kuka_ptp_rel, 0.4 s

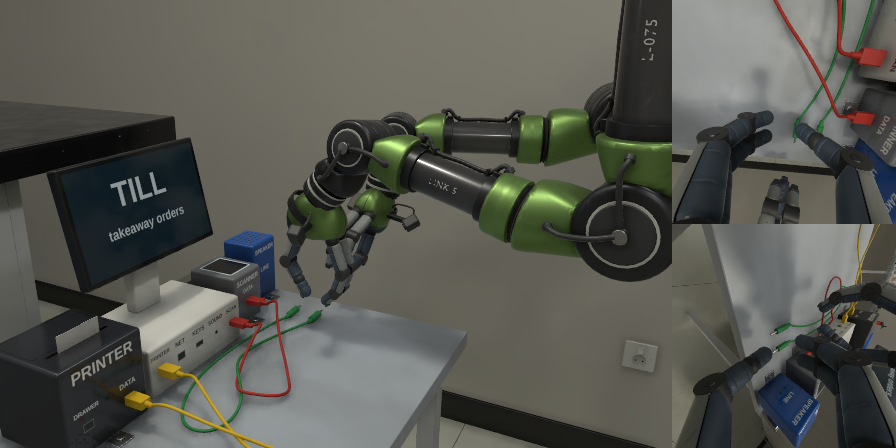R joints -38 26 63 2 -78 -72, 508 232 72, -12 72 -68, -36 61 71, 25, tips 0 -22 145, 12 20 147, -12 20 147. L joints 13 -10 112 -8 -63 -166, 458 320 73, 2 -2 -100, 90 43 1, 23, tips 0 20 145, 12 -20 147, -12 -20 146. Torso joints 772. Base. Camera -225 842 461, 74 -60 -31, -63 -77 0

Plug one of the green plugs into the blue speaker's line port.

R: PTP_REL {A1 -0.01, A2 0.22, A3 -0.42, A4 -0.01, A5 0.14, A6 0.01}
R: GRIP(25.3)
L: PTP_REL {A1 0.11, A2 0.14, A3 -0.21, A4 0.10, A5 0.04, A6 -0.10}
SET_base({forward -7.5, left -13.0, turn_left -6.60})
